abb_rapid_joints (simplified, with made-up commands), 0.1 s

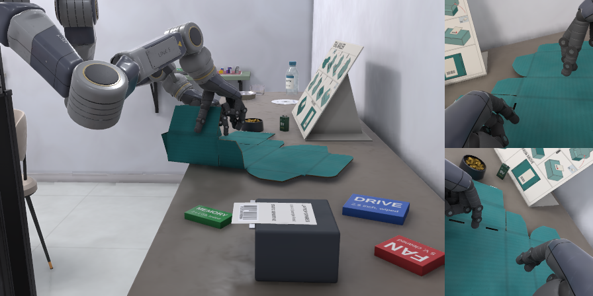R joints 23 60 -78 95 46 -71 28, 485 26 89, -5 1 -100, 78 62 -4, 96, tips 11 -17 121, 23 99 126, 6 96 125, -10 42 64, -21 39 60. L joints 105 25 -113 117 27 -55 31, 446 159 39, 16 -43 -89, -99 -13 -11, 52, tips 13 0 124, 15 -90 126, 6 -43 74, -10 -40 67, -20 -39 60. Torso joints 623. Base. Camera 591 -1119 342, -8 96 -26, 100 8 -1
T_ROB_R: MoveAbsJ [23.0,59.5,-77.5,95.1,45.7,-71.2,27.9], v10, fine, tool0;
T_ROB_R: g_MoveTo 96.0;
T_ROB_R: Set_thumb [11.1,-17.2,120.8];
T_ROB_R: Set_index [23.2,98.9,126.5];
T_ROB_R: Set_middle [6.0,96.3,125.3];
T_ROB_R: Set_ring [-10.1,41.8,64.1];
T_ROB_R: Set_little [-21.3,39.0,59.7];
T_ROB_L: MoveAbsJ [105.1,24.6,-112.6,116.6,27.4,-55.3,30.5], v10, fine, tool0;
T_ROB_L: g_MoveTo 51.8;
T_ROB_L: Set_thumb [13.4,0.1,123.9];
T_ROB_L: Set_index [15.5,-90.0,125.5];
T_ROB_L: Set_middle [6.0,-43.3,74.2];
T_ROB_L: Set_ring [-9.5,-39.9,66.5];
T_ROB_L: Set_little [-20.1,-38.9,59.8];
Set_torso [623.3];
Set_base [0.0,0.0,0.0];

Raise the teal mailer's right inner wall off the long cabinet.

T_ROB_R: MoveAbsJ [26.2,58.3,-78.9,98.4,46.0,-70.4,25.5], v150, fine, tool0;
T_ROB_R: g_MoveTo 84.8;
T_ROB_R: Set_thumb [15.1,-12.1,122.8];
T_ROB_R: Set_index [24.1,103.8,125.4];
T_ROB_R: Set_middle [6.0,91.3,125.3];
T_ROB_R: Set_ring [-9.8,39.8,66.3];
T_ROB_R: Set_little [-21.0,39.0,59.7];
T_ROB_L: MoveAbsJ [106.1,23.6,-113.6,116.4,25.8,-54.9,32.6], v40, fine, tool0;
T_ROB_L: g_MoveTo 36.0;
T_ROB_L: Set_thumb [27.4,-22.6,124.8];
T_ROB_L: Set_index [15.5,-90.2,125.5];
T_ROB_L: Set_middle [6.0,-43.4,75.1];
T_ROB_L: Set_ring [-9.7,-40.1,66.4];
T_ROB_L: Set_little [-23.8,-37.9,59.8];
Set_base [0.1,0.0,0.0];
